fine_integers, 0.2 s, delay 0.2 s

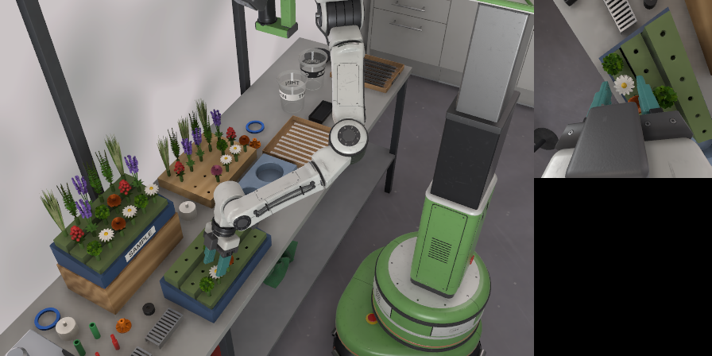R 400 588 902, 11 33 -94, 94 -34 0, 48. Base. Camera -285 1319 2192, 40 -59 -70, -85 -52 -5
40049,58799,90244,-23772,-16748,-4213,4756,0,0,0

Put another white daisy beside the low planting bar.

43531,53116,94428,-23986,-16474,-4265,5156,-5,6,-1
